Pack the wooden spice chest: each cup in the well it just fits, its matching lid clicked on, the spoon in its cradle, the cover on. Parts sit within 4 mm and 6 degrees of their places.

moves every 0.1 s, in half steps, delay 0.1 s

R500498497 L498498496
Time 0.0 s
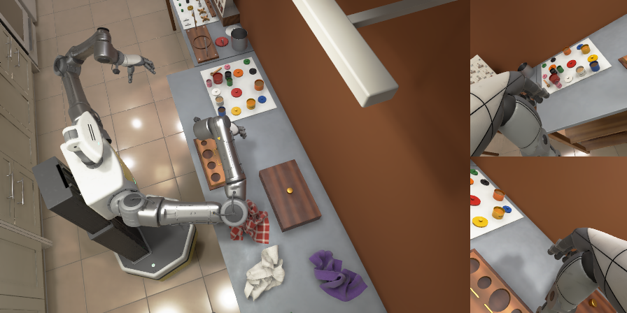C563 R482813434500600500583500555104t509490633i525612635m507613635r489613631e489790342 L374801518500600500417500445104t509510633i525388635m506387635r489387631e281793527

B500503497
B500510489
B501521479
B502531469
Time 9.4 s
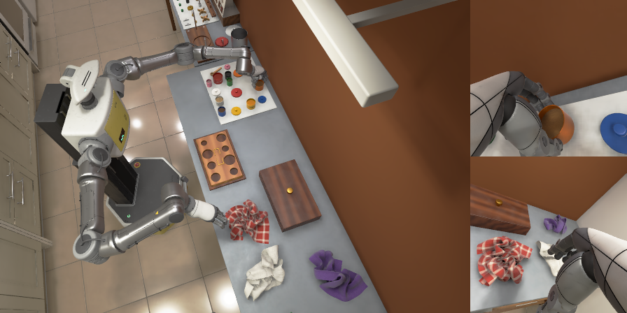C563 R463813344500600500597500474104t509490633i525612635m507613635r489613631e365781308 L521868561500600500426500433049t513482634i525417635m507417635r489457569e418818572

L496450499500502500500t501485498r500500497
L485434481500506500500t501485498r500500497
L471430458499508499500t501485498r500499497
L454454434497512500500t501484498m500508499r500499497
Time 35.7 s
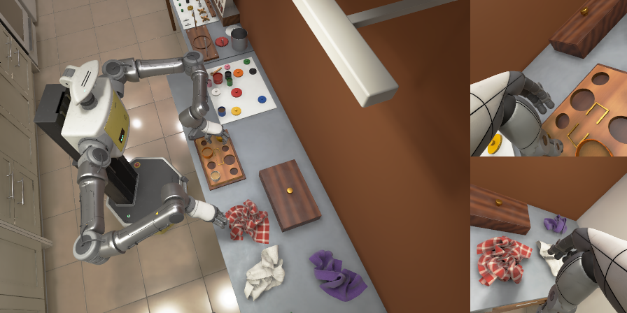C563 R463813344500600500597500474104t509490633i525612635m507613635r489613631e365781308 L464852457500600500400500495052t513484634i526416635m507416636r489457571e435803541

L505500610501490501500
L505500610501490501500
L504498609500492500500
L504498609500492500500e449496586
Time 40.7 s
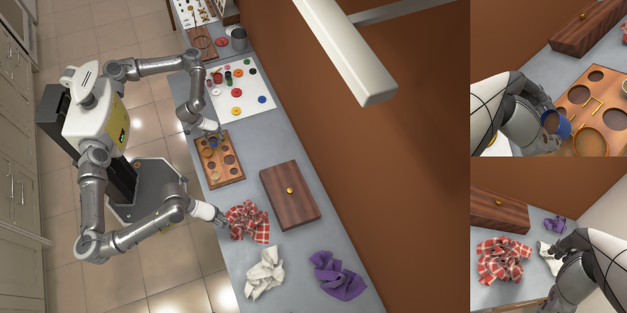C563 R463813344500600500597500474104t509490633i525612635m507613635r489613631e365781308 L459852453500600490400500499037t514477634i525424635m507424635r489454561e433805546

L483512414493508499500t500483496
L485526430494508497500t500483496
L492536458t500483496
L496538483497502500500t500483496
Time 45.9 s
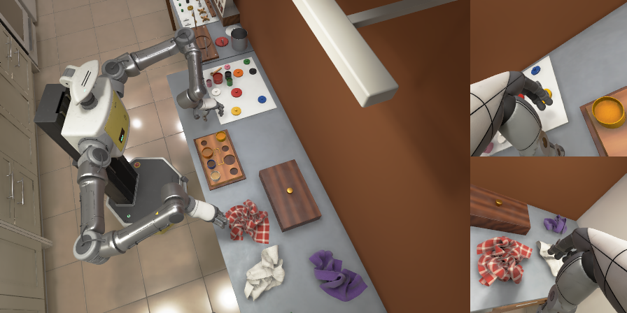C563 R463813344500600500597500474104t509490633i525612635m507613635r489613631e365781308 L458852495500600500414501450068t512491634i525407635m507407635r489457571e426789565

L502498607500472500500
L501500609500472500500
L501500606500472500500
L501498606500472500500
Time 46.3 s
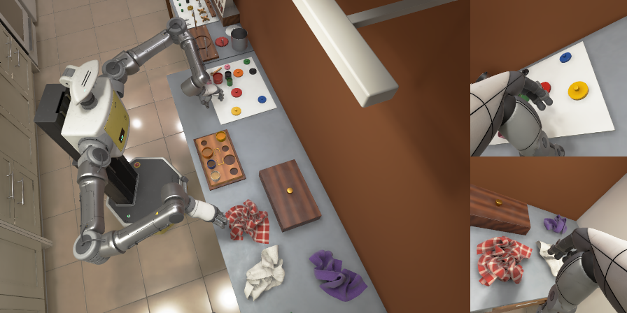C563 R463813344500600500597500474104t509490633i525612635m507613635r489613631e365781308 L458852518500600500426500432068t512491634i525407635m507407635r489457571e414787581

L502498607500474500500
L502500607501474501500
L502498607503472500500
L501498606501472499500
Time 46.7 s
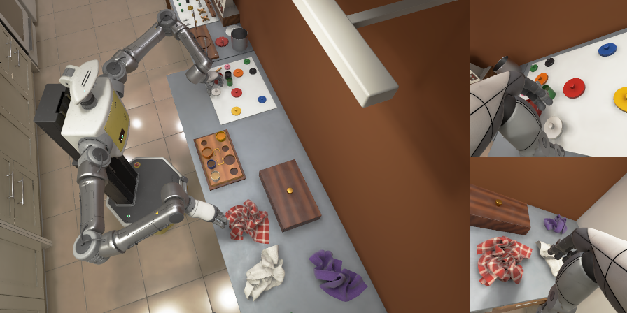C563 R463813344500600500597500474104t509490633i525612635m507613635r489613631e365781308 L459852539500600500440500420068t512491634i525407635m507407635r489457571e401784593

L501500606500472500500
L499500605500472500500
L502504599501474499500
L501512588501476499500
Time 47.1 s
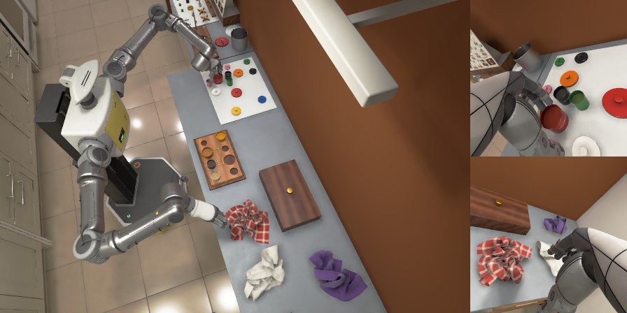C563 R463813344500600500597500474104t509490633i525612635m507613635r489613631e365781308 L459852565500600499460499408068t512491634i525407635m507407635r489457571e390782600

L499526558500484500500
L499532528
L499522510501500499500
hold
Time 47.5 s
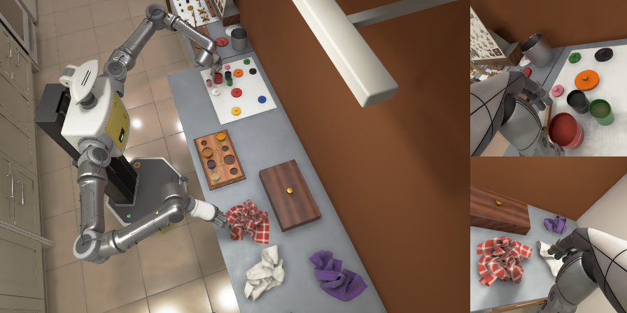C563 R463813345500600500597500474104t509490633i525612635m507613635r489613631e365782308 L460858576500600499469499405068t512491634i525407635m507407635r489457571e385783603

hold
hold
hold
hold
L500514497
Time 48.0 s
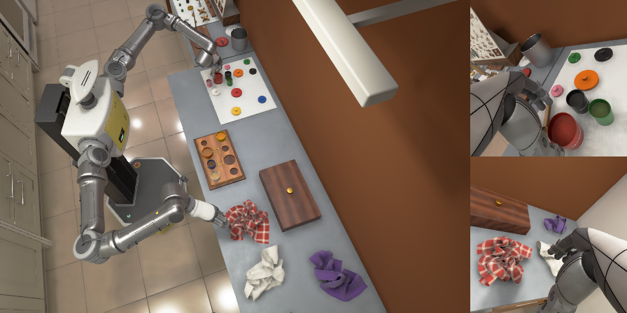C563 R463813344500600500597500474104t509490633i525612635m507613635r489613631e365782308 L460858576500600500469500405068t512491634i525407635m507407635r489457571e385784603

L498528496
L499534499
L500532500
L497526500
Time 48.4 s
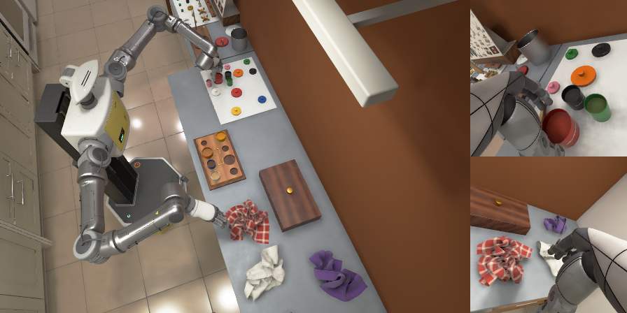C563 R463813344500600500597500474104t509490633i525612635m507613635r489613631e365782308 L460864575500600500469500405068t512491634i525407635m507407635r489457571e387786602

L497520500
hold
hold
hold
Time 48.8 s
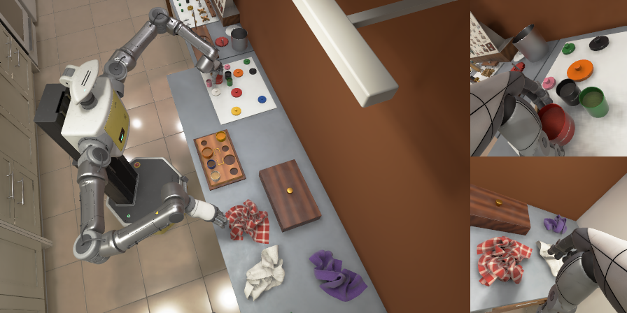C563 R463813344500600500597500474104t509490633i525612635m507613635r489613631e365781308 L460868575500600500469500405068t512491634i525407635m507407635r489457571e388788602

L497498500500498500500t500498500i500504500m500504500
Lt501496500i500505500m500505500
Li500505500m500505500
Lt501497500i500505500m500505500
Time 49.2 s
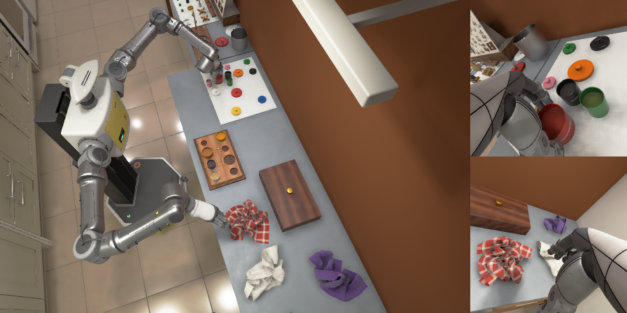C563 R463813344500600500597500474104t509490633i525612635m507613635r489613631e365782308 L460868575500600500470500405062t512489634i525411635m507411635r489457571e388788602

Lt501496500i500505500m500505500
Li500505500m500505500
Lt501496500i500505500m500505500
Lt500497500i500501500m500502500
Lt500491499i500503500m499504499r500500498
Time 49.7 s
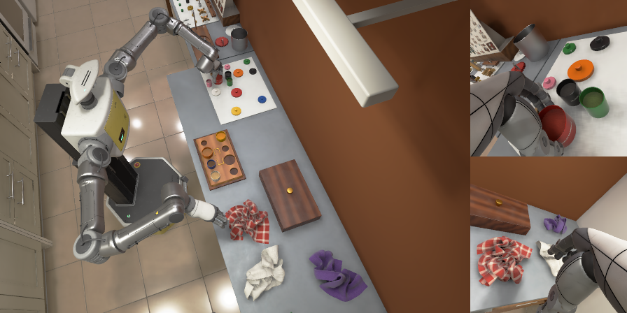C563 R463813344500600500597500474104t509490633i525612635m507613635r489613631e365782308 L460868575500600500470500405054t512487634i526417635m507416636r489457571e388788602

L499496501t501484498i499505499m499506498r500500497
L499476501t501483498i499507499m499507498r500500497
L499452499500502500500t501483498i499509499m500509498r500500497
L501434482500504500500t501483498i499510499r500500497
L501430460500508500500t501483498r500500497
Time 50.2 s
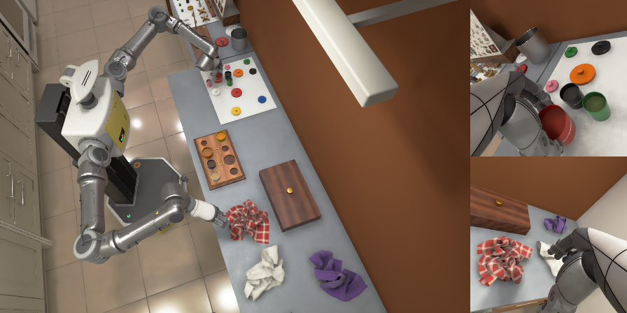C563 R464813345500600500597500474104t509490633i525612635m507613635r489613631e365781308 L460863575500600500469500405052t513485634i525416635m506416635r489457568e387786602

L507448433499518499500t501483498r500499497
L511474413497526497500t501483498r500499497
L512490403496530499500t501483498r500499497
L511494399496530499500t501483498r500499497
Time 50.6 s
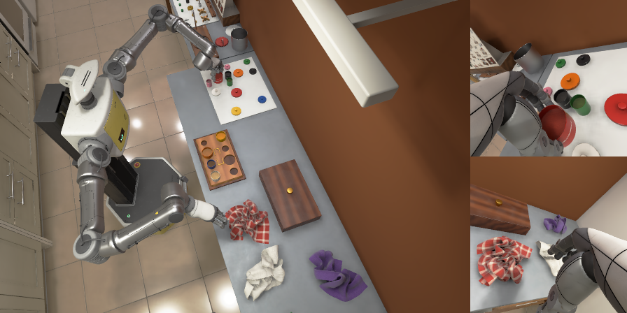C563 R463813344500600500597500474104t509490633i525612635m507613635r489613631e365782308 L462853562501600499457500410052t513485634i525417635m507417635r489456564e391783600

L511498399497528497500t500483498
L511498399497528497500t500483498r500499498
L511498399496528499500t500483498r500498499e556508453
L511498399496528499500t500483498
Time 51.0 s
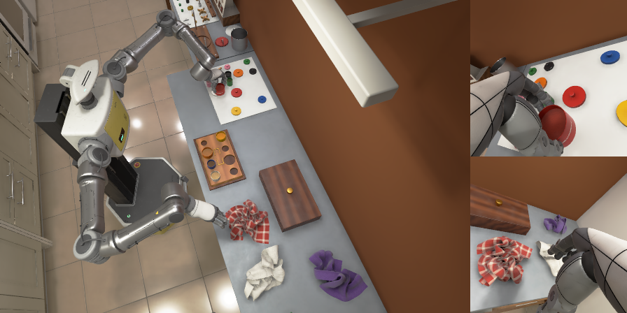C563 R463813344500600500597500474104t509490633i525612635m507613635r489613631e365781308 L465852539502600497438499421052t513485634i525417635m507417635r489455561e402786593

L512498400497528497500t500483498
L512498400497528497500t500483497
L511498399496528499500t500483497
L511498399494528497500t500483498
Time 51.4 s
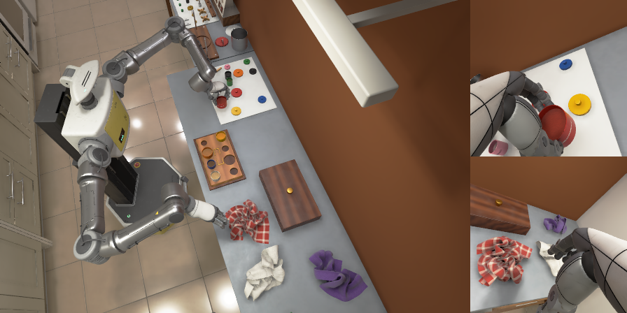C563 R463813344500600500597500474104t509490633i525612635m507613635r489613631e365782308 L468852516502600495423498436052t513485634i525417635m507417635r489453560e413788582

L511498402496528496500t500483498
L511498402497528497500t500483498
L512498400496528499500t500482498i500508499
L512498400494528497500t500482498
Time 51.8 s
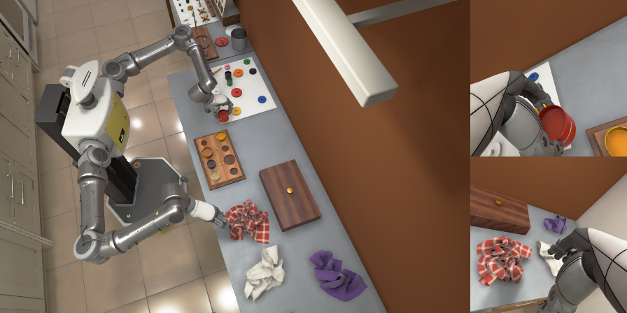C563 R463813344500600500597500474104t509490633i525612635m507613635r489613631e365782308 L471852494501600492411498454052t513485634i525417635m507417635r489453560e423790569

L511498402496528496500t500483498
L512498403496528496500t500483498
L512498403494528497500t500483498
L511498402494528497500t500483498
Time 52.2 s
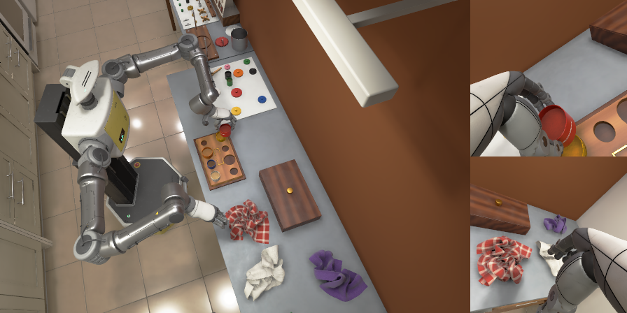C563 R463813344500600500597500474104t509490633i525612635m507613635r489613631e365782308 L475852471501599490403498474052t513485634i526417635m507417635r489453560e431792555

L511496402496528496500t500483498
L511500405497526497500t500483498
L510512417496524499500t500483498
L508526434494520497500t500483498
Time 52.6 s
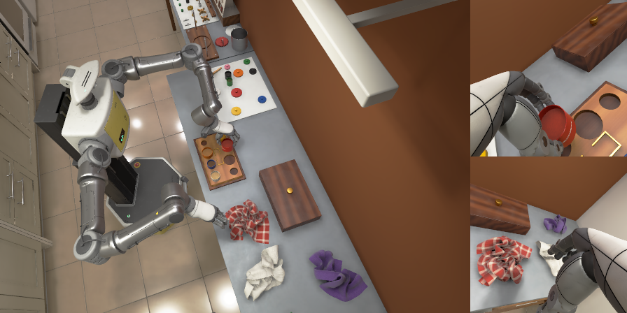C563 R463813344500600500597500474104t509490633i525612635m507613635r489613631e365782308 L478852449499599488400499495052t513485634i526417635m507417635r489453560e436793540

L505536464496512496500t500483498
L502536489t500483498
L500522500t500483497
Lt500483497
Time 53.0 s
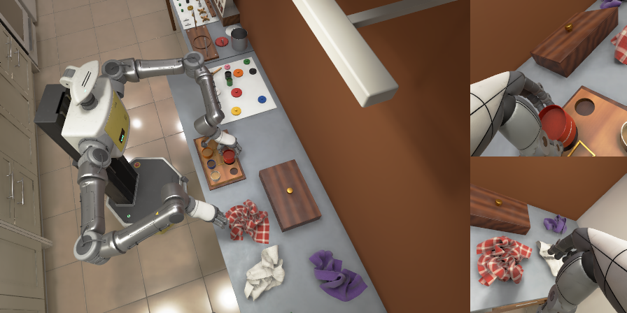C563 R463813344500600500597500474104t509490633i525612635m507613635r489613631e365782308 L479860439499599486400500505052t513485634i526417635m507417635r489453560e437798533

L497498503t500483497m500508498
Lt499483498i498509499
Lt499483498
L500504506497500500500t499483498
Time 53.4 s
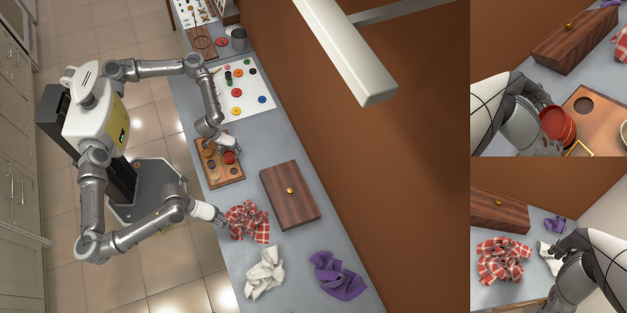C563 R463813344500600500597500474104t509490633i525612635m507613635r489613631e365782308 L479861439499599486400500505052t513485634i526417635m507417635r489453560e437799533

L500512508t499482498
L499512507497500500500t499482497
L497510506t499482497
L497504506t499483497
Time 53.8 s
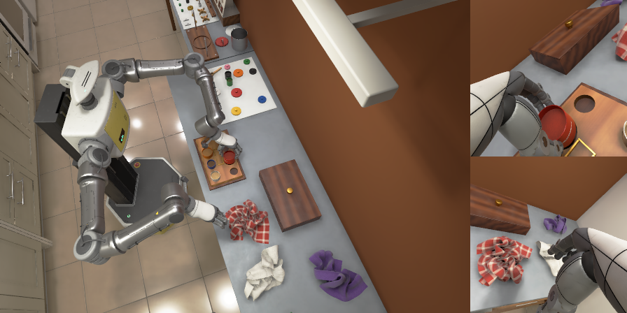C563 R463813344500600500597500474104t509490633i525612635m507613635r489613631e365782308 L480863439499599484400500505052t513485634i525417636m507417635r489453560e437800534

L497502506t499483498e500510494
L497504500508500500500t499483498e502508483
L497508494517500499500t499483498
L498510493518500498500t499483498
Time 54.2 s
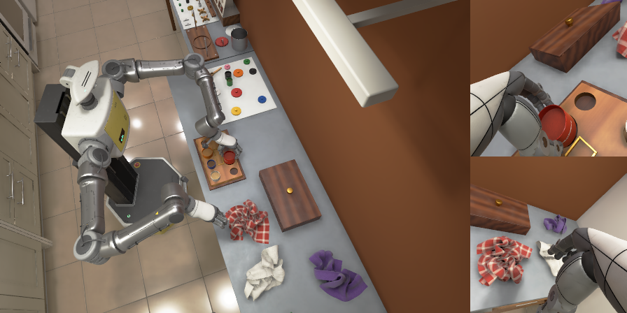C563 R463813344500600500597500474104t509490633i525612635m507613635r489613631e365782308 L480864440499599486400500505052t513485634i525417636m507417635r489453560e437802534

L497510492515500498500t499483497
L497506497510500498500t499483497
L499502501t499483497
L497500503500500500500t499483498
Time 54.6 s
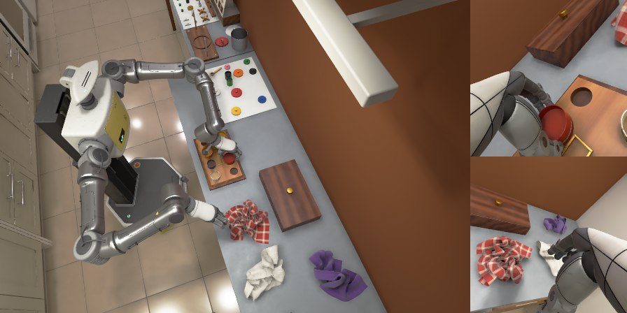C563 R463813344500600500597500474104t509490633i525612635m507613635r489613631e365782308 L480867439500600498400500505052t513485634i525417636m507417635r489453560e438801527

Lt499483498
Lt499483498
Lt499483498
Lt499487499i500506499m500506499
L497498500500498500500t500496500i500502500m500502500
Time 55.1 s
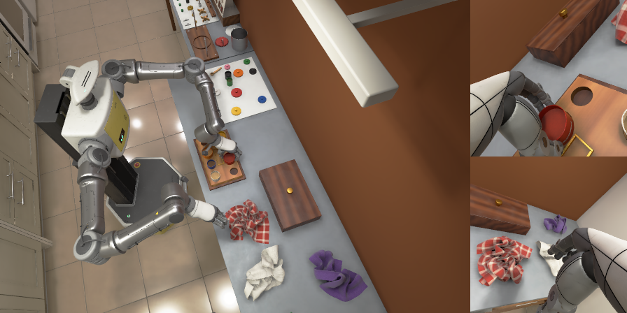C563 R463813344500600500597500474104t509490633i525612635m507613635r489613631e365782308 L480867439500600498400500505052t513485634i525417636m507417635r489453560e438801527

Lt500501500i500499500m500499500
hold
Li500499500m500499500
Lt500501500i500499500m500499500
Lt500503500i500497500m500497500
Lt499505500i500493500m500492500r500501503
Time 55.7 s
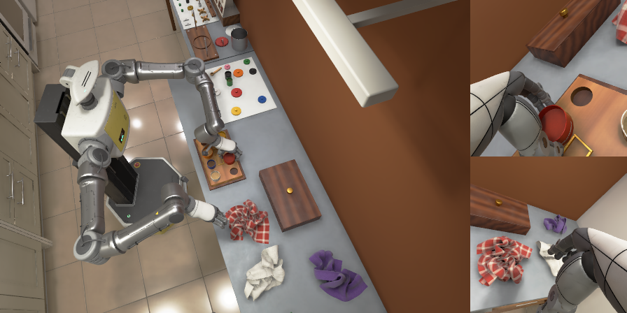C563 R463813344500600500597500474104t509490633i525612635m507613635r489613631e365782308 L480867439500600498400500504056t512488634i526415636m507415636r489453560e438801526

Lt499503500i500494500m500494500r500503507
Lt500501500r500503507
L497494503t500498500r500502507
L497476503
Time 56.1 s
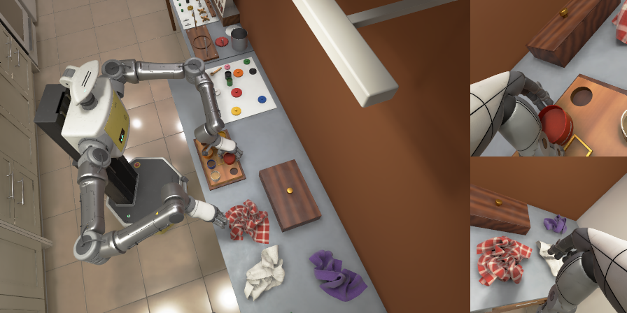C563 R463813344500600500597500474104t509490633i525612635m507613635r489613631e365782308 L479867439500600498400500504066t512491634i526409636m507409636r489456567e438801526

L499454507500502500500r500500503
L500436524500500500500
L498430547r500500501
L495450574500494500500
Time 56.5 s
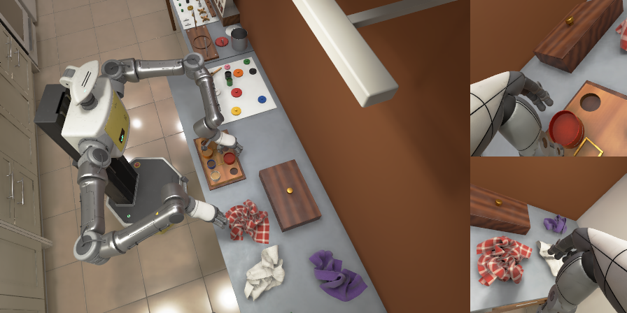C563 R463813344500600500597500474104t509490633i525612635m507613635r489613631e365782308 L480859441500600498400500504064t512489634i526409636m507409636r489456570e438795529

L496478596501492501500
L497492605501492501500
L495498606501492501500
L495500606501492501500
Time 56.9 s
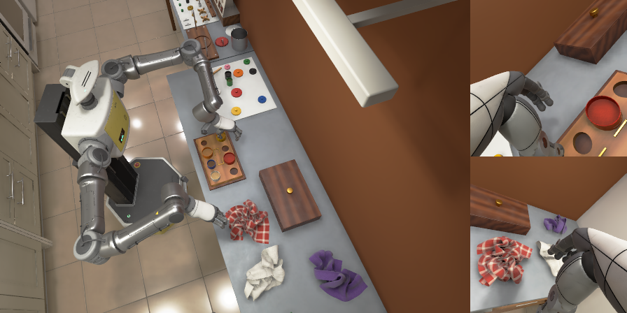C563 R463813344500600500597500474104t509490633i525612635m507613635r489613631e365782308 L479852462501600498400501499064t512489634i526409636m507409636r489456571e434790546

L497500605501490501500
L497500605501490501500e463504577
L497498605501492501500e457500577
Re509502502 L495500606500492500500
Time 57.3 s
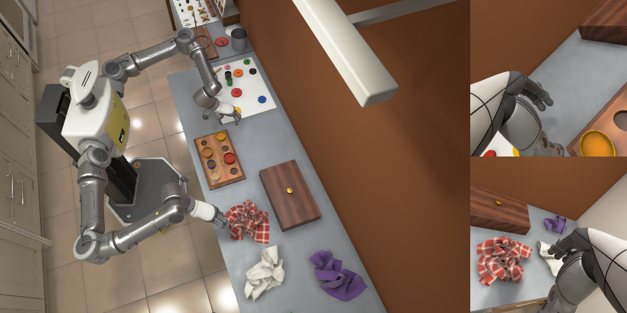C563 R463813344500600500597500474104t509490633i525612635m507613635r489613631e365782308 L478852485500600499400500492064t512489634i526409636m507409636r489456571e426789564

L495498604500492500500
L495498604501492501500
L497500605501492501500
L497500605500492500500
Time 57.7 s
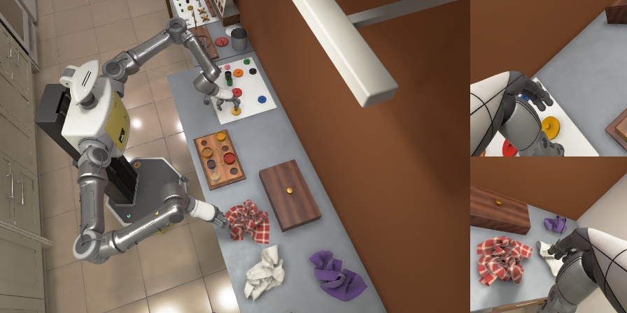C563 R463813344500600500597500474104t509490633i525612635m507613635r489613631e365781308 L477852508500600499401500486064t512489634i526409636m507409636r489456571e414787581

L497498605500492500500
L497498605501492501500
L495498604501492501500
L495500604500490500500
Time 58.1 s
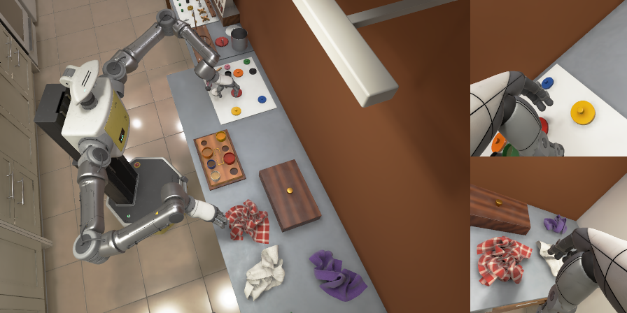C563 R463813344500600500597500474104t509490633i525612635m507613635r489613631e365781308 L477852531500600499402500480064t512489634i526409636m507409636r489456571e401784593

L497498605500490500500
L495498604500492500500
L495498604500492500500
L495500604500492500500
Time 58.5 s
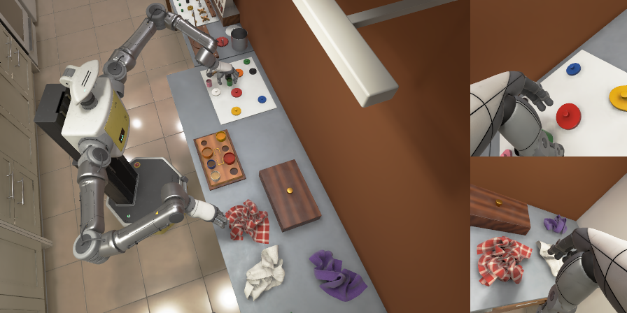C563 R463813344500600500597500474104t509490633i525612635m507613635r489613631e365781308 L476852553500600499403500474064t512489634i526409636m507409636r489456571e387782602

L496500602501492499500
L496506596501492499500
L496514585500492500500
L497524557
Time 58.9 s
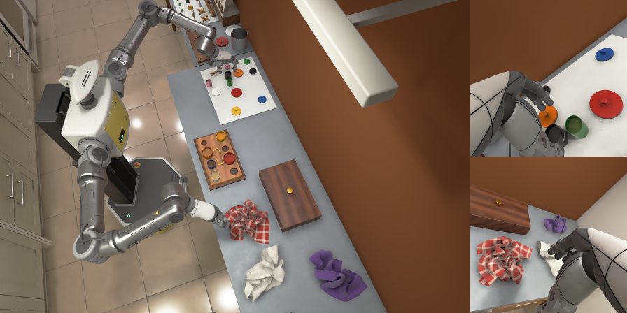C563 R463813345500600500597500474104t509490633i525612635m507613635r489613631e365781308 L475853575500600499405500468064t512489634i526409636m507409636r489456571e377780606

L497532527
L499522507
hold
hold
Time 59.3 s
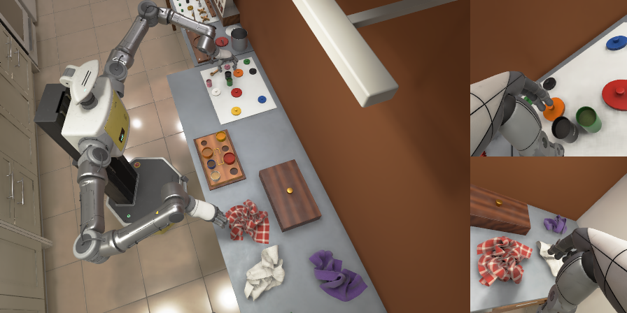C563 R464813345500600500597500474104t509490633i525612635m507613635r489613631e365781308 L475859581500600499406499467064t512489634i526409636m507409636r489456571e375782607

hold
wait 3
L499498499
hold
hold
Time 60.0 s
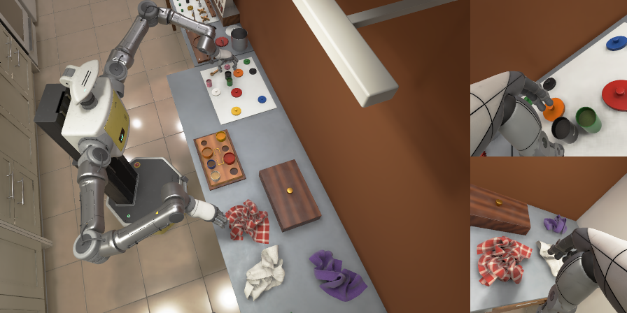C563 R463813345500600500597500474104t509490633i525612635m507613635r489613631e365781308 L475858581500600499406500467064t512489634i526409636m507409636r489456571e375782607

hold
L499512499t501497500i500503500m500504500
L498528496t501495500i500504500m500505500
L499534499i500504500m500505500e515508495
L497534500t501496500i500505500m500505500e515510495
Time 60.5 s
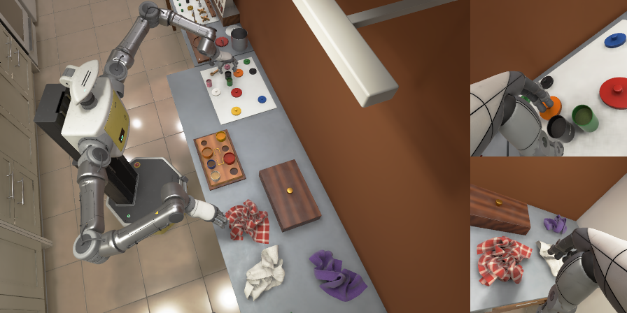C563 R463813344500600500597500474104t509490633i525612635m507613635r489613631e365781308 L475863580500600499406500467058t513486634i526412636m507413636r489456571e376783607

L499526499t501496500i500505500m500504500
L497518500t500498500i500501500m500502500
L497508500t500492499i500504499m500504499r500500498
Lt500499500i500501500m500501500r500500501
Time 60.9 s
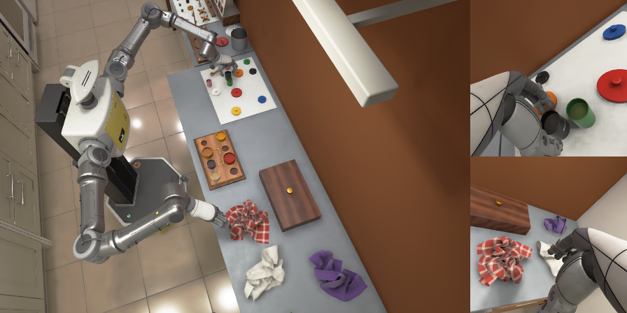C563 R463813345500600500597500474104t509490633i525612635m507613635r489613631e365781308 L475868580500600499406500467050t513482634i526416636m507417636r489456571e377785607

Lt500497500i500503500m500503500r500501500
Lt500502500i500499500m500499500r500500501
Lt500500501i500502500m500502500
L497498500501498499500t501497500i500505500m500504500
Li500505500m500505500
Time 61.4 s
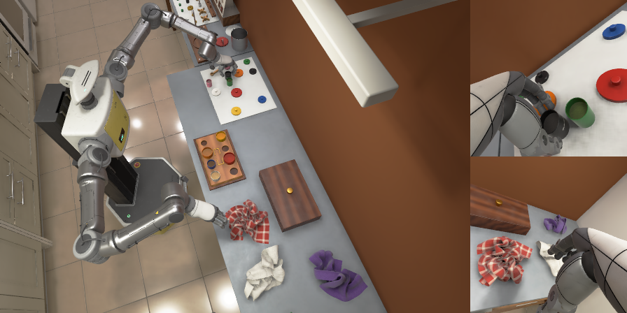C563 R463813344500600500597500474104t509490633i525612635m507613635r489613631e365781308 L475868580500600499406500467046t514480634i526418635m507419635r489457571e377785607

L499498501500498500500t501495500i500505500m500505500
L499498501t501496500i500505500m500505500
Li500505500m500505500
Lt500501500i500502500m500500499
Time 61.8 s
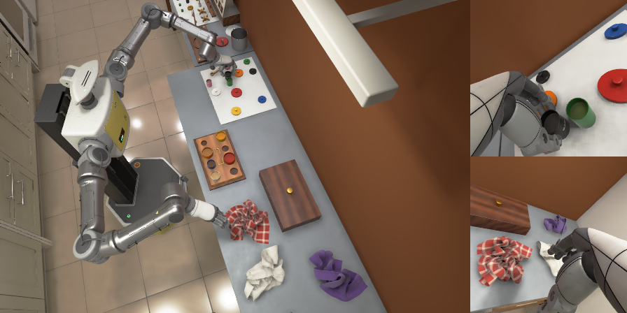C563 R463813344500600500597500474104t509490633i525612635m507613635r489613631e365781308 L475868580500600500406500466036t514476634i526424636m507424636r489456571e378785607

Lt500494499i500502499m500502499
Lt501487497i499504498m500504498r500500497
Lt502482496i499506498m500507498
L499494499t501484497i499507499r500500497
